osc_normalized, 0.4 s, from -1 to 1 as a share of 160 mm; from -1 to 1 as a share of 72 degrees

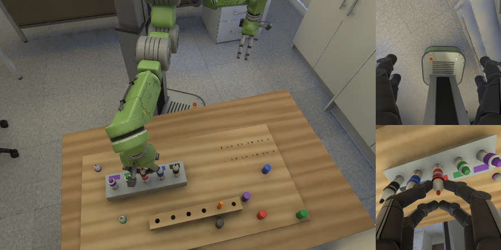R 155 -676 140, -5 13 -99, -98 -21 2, 13, tips 18 -14 147, 18 15 146, -18 8 144, -18 -7 143. L 384 59 79, 0 0 -100, 0 -100 0, 126, tips 18 74 147, 18 -74 147, -18 -74 147, -18 74 147. Base. Camera 354 -933 831, -13 53 -84, 96 26 2

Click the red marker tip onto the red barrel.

[0.002, 0.005, -0.166, 0.000, 0.000, 0.000, 0.99, 0.000, 0.000, 0.000, 0.000, 0.000, 0.000, 0.000, 0.000, 0.000, 0.000, 0.000, 0.000, 0.000, 0.000, 0.000, 0.000, 0.000, 0.000, -1.00, 0.000, 0.000, 0.000, 0.000, 0.000, 0.000, 0.000, 0.000, 0.000, 0.000, 0.000, 0.000, 0.000, 0.000, 0.000]
